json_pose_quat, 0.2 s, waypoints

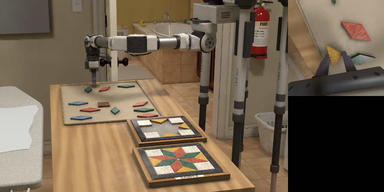R 694 -343 31, -1 -1 -100, 29 96 -1, 36. Base. Camera 1436 1832 655, -41 -86 -29, -90 43 0
{"arm": {"position": [0.694, -0.343, 0.031], "rotation": [0.003, -0.146, -0.989, 0.004], "gripper": 0.036}, "base": [0.000, 0.000, 0.000]}

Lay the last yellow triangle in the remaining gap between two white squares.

{"arm": {"position": [0.695, -0.311, 0.050], "rotation": [0.003, -0.107, -0.994, 0.004], "gripper": 0.032}}
